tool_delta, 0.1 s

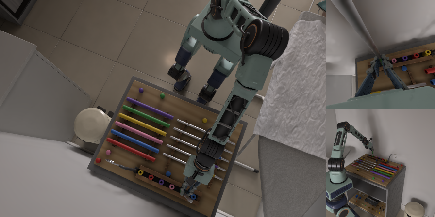R 85 950 -128, -26 75 -61, -92 1 40, 10. Base. Camera 1100, -1 97 22, 100 1 0

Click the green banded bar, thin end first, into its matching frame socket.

R502500502500498500490 B500500500
